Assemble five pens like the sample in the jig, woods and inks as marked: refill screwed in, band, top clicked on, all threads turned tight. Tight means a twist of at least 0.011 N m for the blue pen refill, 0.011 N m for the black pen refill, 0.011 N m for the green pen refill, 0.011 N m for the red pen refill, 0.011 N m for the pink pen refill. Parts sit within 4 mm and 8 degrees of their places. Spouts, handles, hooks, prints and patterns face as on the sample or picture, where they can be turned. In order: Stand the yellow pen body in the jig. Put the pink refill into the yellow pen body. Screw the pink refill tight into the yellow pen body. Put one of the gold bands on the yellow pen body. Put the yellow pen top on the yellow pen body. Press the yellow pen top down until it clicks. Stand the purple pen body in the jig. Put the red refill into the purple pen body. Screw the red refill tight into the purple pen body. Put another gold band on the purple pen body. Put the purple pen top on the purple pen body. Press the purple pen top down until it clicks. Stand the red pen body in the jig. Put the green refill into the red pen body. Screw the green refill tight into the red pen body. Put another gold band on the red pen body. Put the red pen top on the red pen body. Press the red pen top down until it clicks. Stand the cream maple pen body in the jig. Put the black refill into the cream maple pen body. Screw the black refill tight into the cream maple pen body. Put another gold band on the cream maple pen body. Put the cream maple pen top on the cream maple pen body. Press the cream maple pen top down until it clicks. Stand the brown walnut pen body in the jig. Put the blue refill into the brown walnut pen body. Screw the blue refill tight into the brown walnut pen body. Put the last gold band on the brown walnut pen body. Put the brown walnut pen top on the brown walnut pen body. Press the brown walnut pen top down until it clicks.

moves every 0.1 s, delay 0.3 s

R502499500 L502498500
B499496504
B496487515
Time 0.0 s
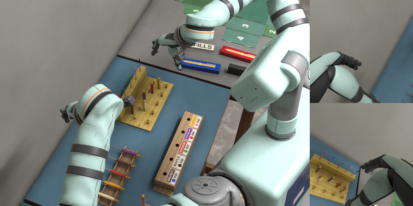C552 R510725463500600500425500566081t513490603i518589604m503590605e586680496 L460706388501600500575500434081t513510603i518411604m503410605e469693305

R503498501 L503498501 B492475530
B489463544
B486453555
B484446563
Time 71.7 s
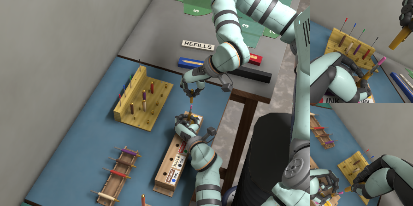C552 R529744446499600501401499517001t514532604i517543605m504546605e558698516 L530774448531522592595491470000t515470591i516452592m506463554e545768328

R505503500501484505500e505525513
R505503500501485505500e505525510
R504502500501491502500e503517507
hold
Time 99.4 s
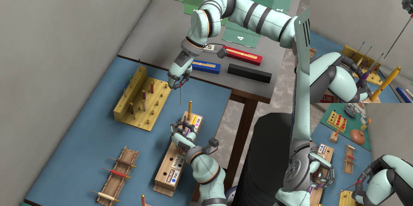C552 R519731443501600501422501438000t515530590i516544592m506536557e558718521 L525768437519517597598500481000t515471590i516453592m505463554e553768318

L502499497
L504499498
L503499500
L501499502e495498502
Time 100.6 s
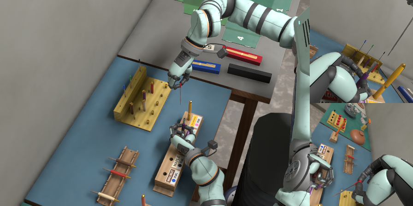C552 R519731443501600501422501438000t515530590i516544592m506536557e558718521 L524771436519517597598500481000t515471590i516453592m505463554e553769318

L499502500499500499500
L501502499
L504501499
L504500501
R502499499 L503499504
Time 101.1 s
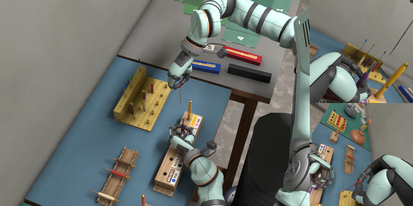C552 R519731443501600501422501438000t515530590i516544592m506536557e558718521 L524772436519518597598499481000t515471590i516453592m505463554e553769318

R504500494498500501500 L500499504
R507502489496500503500 L497500502
R508503487495500504500 L497500499
R509504486496500503500 L499499497
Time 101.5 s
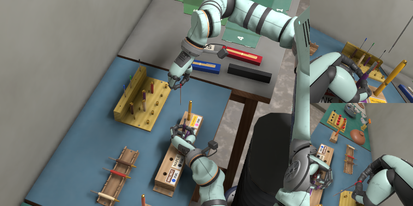C552 R519732442501600500422501438000t515530590i516544592m506536557e558718521 L525772437519518596598499481000t515471590i516453592m505463554e554770318

R508505488497500502500 L502500496
R506507492498500502500 L505500498
R504505496 L504501501498500501500
R502500499499500500500 L501501503495500501500
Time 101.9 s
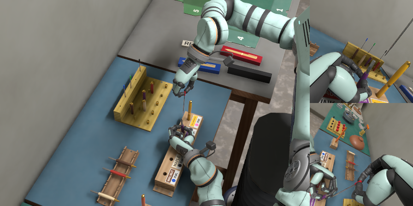C552 R522734436496600494422494438000t515530590i516544592m506536557e557721520 L523773436519518596598499481000t515471590i516453592m505463554e554769318

L500500502
hold
L501499500
hold
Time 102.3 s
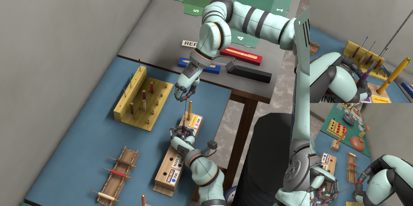C552 R523736435496600492422492438000t515530590i516544592m506536557e557724519 L524774437519522596598499481000t515471590i516453592m505463554e553768318

hold
hold
R501500501
R500500501
hold
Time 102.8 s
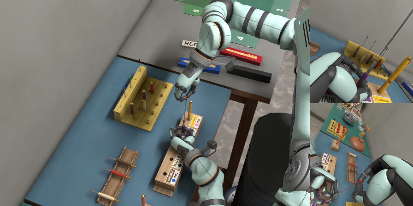C552 R523736435496600492422492438000t515530590i516544592m506536557e557724519 L524774436519522596598499481000t515471590i516453592m505463554e552768318

hold
hold
R502502501
R502505502
R502505501
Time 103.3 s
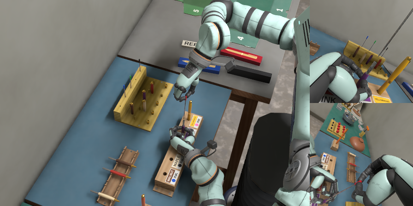C552 R523736435496600492422492438000t515530590i516544592m506536557e557724519 L524774437519522596598499481000t515471590i516453592m505463554e552768318

R502505500
R501506500
R501505500
hold
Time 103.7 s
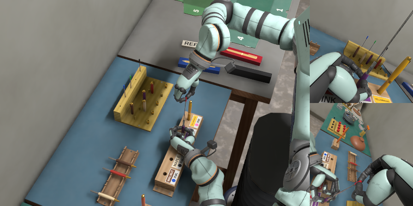C552 R523738435496600492422492438000t515530590i516544592m506536557e557726520 L524774437519522596598499481000t515471590i516453592m505463554e552768318

R501500500
hold
hold
R501508501e502513500
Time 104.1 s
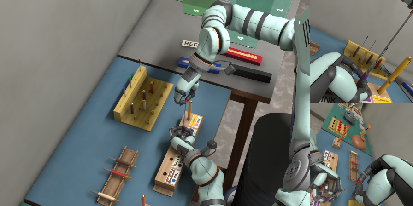C552 R523741435496600492422492438000t515530590i516544592m506536557e557727520 L524774437519522596598499481000t515471590i516453592m505463554e552768318

R501519502499500499500e504523501
R501524502
R501526501
R502526500
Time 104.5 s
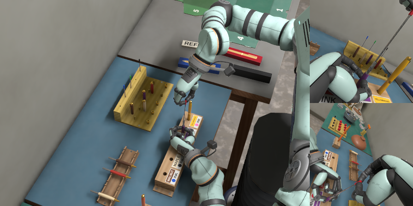C552 R523742435496600492422492438000t515530590i516544592m506536557e558730520 L524774436519522596598499481000t515471590i516453592m505463554e553768318

R502523499
R501516499
R501511500
R501508500
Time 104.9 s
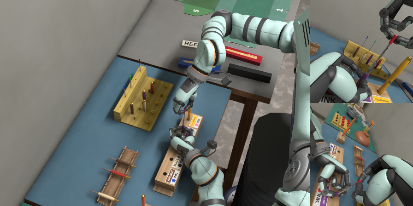C552 R523754435497600491422492438000t515530590i516544592m506536557e560740521 L524774437519522596598499481000t515471590i516453592m505463554e552768318

R502506500
R503503501 L502499501
R504500501 L503499501
R505498501 L503498500
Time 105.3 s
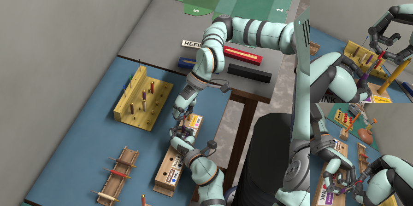C552 R523761435497600491422492438000t515530590i516544592m506536557e562744520 L524774437519522596598499481000t515471590i516453592m505463554e552768318

R505498501 L503498500
hold
R502499501
hold
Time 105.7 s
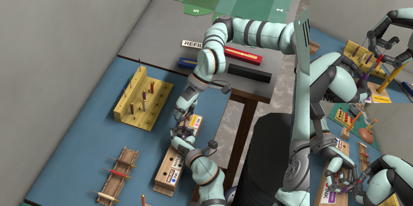C552 R524762435497600491422492438000t515530590i516544592m506536557e562745521 L525774437519522596598499481000t515471590i516453592m505463554e553768318

hold
Rt500501500
Ri500499500
Rt500499500i500501500
Rt500499500
Rt500498500i500502500
Rt500497500i500503500
Rt500496500i499505500
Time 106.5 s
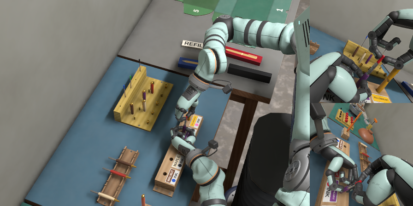C552 R525762436497600491422492438000t514529590i516545592m506536557e563745521 L525774437519522596598499481000t515471590i516453592m505463554e553769318

Rt500498500i499505500m500500501
Rt501500500i499504500m500500503
Rt500501500m500500504
Rm499500504
R501499500505496498500
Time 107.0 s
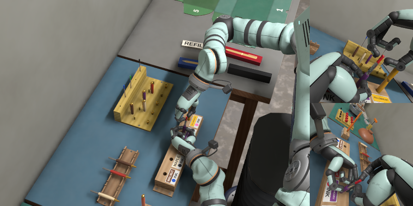C552 R525762436497600491422492438004t514526590i515550592m506536557e563745521 L525774437519522596598499481000t515471590i516453592m505463554e553769318

R500499500509491497500e492491493
R497500501506481498500
R494501503502472500500
R494501500501464500500e499511493 L502499501
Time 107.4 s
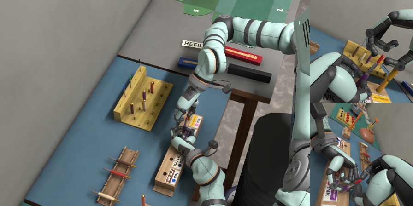C552 R525762436498600494423495436004t515527590i515552592m505536561e562744521 L525774437519522596598499481000t515471590i516453592m505463554e553769318

R495500494500460500500m500500501e493508484
R498499485500460500500e487503477
R503498479500465501500 Lt501497500
R505500481500477501500
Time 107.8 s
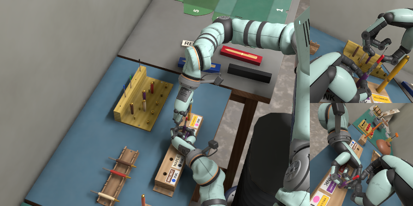C552 R522763436500600500455500411004t515527590i515552592m505536562e561745518 L525774437519522596598499481000t515471590i516453592m505463554e553769318

R505502488500489501500
R509501495
R512499500
R508499504
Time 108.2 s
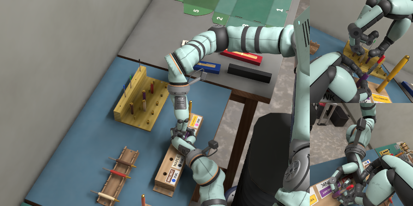C552 R522763429500600500503500400004t515527590i515552592m505536562e556746509 L525774437519522596598499481000t515471591i516453592m505463554e553769318

R503499506
R501499507t502499501
R502500508t503499501
R502500509
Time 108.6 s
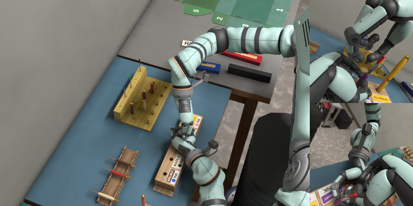C552 R525764428499600500506500400004t513528590i515552592m505536562e556746509 L525774437519522596598499481000t515471591i516453592m505463554e553769318

R501499508t503498501
R497499505t504497501
R493499500
R496498492t503497501
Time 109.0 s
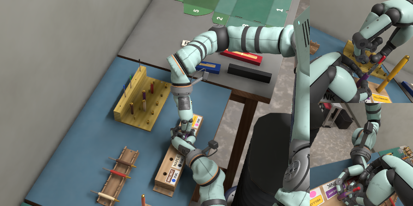C552 R525764430500600500506500400003t513529590i515552592m505536562e557746511 L525774437519522596598499481000t515471591i516453592m505463554e553769318

R501497486t500499500
R507498490t498500500
R511498498t498501500
R508498504
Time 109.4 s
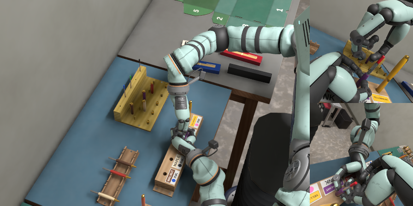C552 R523764430500600500506500400005t517526591i515552592m505536562e556746509 L525774437519522596598499481000t515471591i516453592m505463554e553769318

R503499507 Lt501496498
R502499508t502500500
R502499508
R501500508t503499500
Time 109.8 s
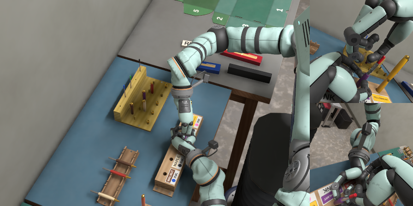C552 R525764428500600500506500400004t513527591i515552592m505536562e556746509 L525774437519522596598499481000t515471591i516453592m505463554e553769318

R500500508
R496499505t504498501
R493498502t504497501
R495498500
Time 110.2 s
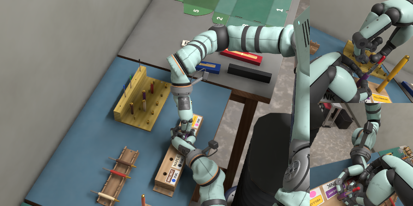C552 R525764430500600500506500400003t513529590i515552592m505536562e557746511 L525774437519522596598499481000t515471591i516453592m505463554e553769318

Rt499499500
Rt498500500
hold
R501498499e500504496
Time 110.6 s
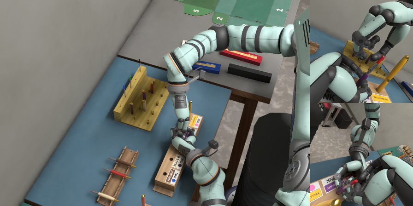C552 R522764431500600500506500400005t517527591i515552592m505536562e556746510 L525774437519522596598499481000t515471590i516453592m505463554e553769318

R502498492
R504498487
R509498490
R512498498
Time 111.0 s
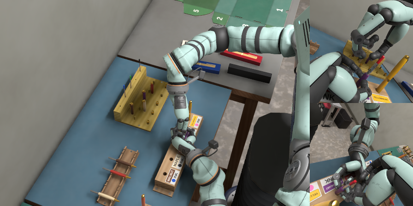C552 R522764430500600500506500400005t515527591i515552592m505536562e556746510 L525774437519522596598499481000t515471590i516453592m505463554e553769318

R508499504
R503499506
R501499507
R502499508t503500500
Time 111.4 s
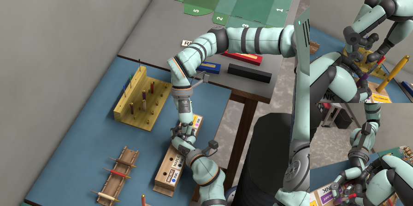C552 R525764427499600500506500400004t513527590i515552592m505536562e556746508 L525774437519522596598499481000t515471590i516453592m505463554e553769318

R502499509
R501499508t503499501
R497499504
R493499500t504497501
